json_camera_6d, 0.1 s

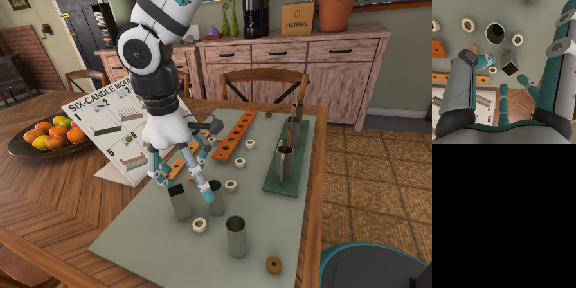R -76 58 472, 13 82 56, -95 26 -17, 58, tips 0 -37 147, 111 -36 130, 22 30 147, -22 30 147, -112 -36 130. Base. Camera 455, -12 -82 -56
{"arm": {"position": [-0.076, 0.058, 0.472], "rotation": [0.287, 0.509, -0.812, -0.949, 0.265, -0.169], "gripper": 0.058, "thumb": [0.000, -0.037, 0.147], "index": [0.111, -0.036, 0.130], "middle": [0.022, 0.030, 0.147], "ring": [-0.022, 0.030, 0.147], "little": [-0.112, -0.036, 0.130]}, "base": [0.000, 0.000, 0.000]}

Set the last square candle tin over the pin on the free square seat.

{"arm": {"position": [-0.099, 0.078, 0.475], "rotation": [0.352, 0.488, -0.799, -0.928, 0.294, -0.229], "gripper": 0.058, "thumb": [0.000, -0.037, 0.147], "index": [0.114, -0.037, 0.128], "middle": [0.022, 0.030, 0.147], "ring": [-0.022, 0.030, 0.147], "little": [-0.112, -0.036, 0.130]}, "base": [0.000, 0.000, 0.000]}
